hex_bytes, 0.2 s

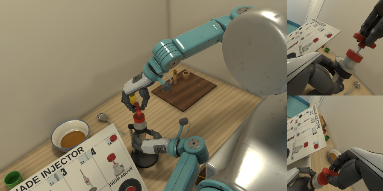R -78 587 629, -1 100 0, -100 -1 10, 14, tips 13 32 124, 24 58 125, 7 63 125. L -74 714 622, -41 33 85, 90 0 44, 27, tips 14 -26 124, 24 -68 127, 7 -68 126. Base. Camera 857, -6 65 76, 100 10 0

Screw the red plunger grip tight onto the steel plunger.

8008008007FC80080AD2C8057DF80380481C80180180D801800800800800800800AE37FF80D8028037E48048007E2805800800800
